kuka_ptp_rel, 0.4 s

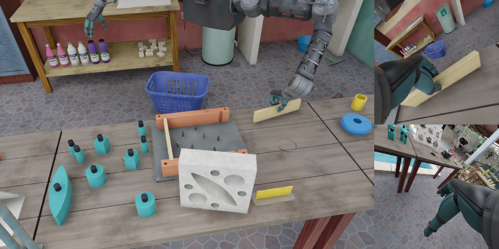R joints 10 138 -45 124 -35 10 157, 389 -514 1064, 0 0 -100, 100 0 0, 96, tips 15 -12 123, 21 106 124, 4 106 125, -13 107 122. L joints 43 99 -75 96 123 -83 -137, 256 540 899, 0 0 -100, 55 84 0, 9, tips 15 -36 124, 23 -61 125, 6 -60 125, -10 -43 56. Torso joints 388. Base. Camera 1333 830 1721, -60 -46 -66, -60 80 -2

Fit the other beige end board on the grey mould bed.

R: PTP_REL {A1 0.01, A2 -0.02, A3 0.04, A4 -0.09, A5 0.00, A6 0.07, A7 -0.01}
L: PTP_REL {A1 2.85, A2 4.06, A3 5.49, A4 3.11, A5 2.85, A6 -6.07, A7 6.13}
L: GRIP(0.0)
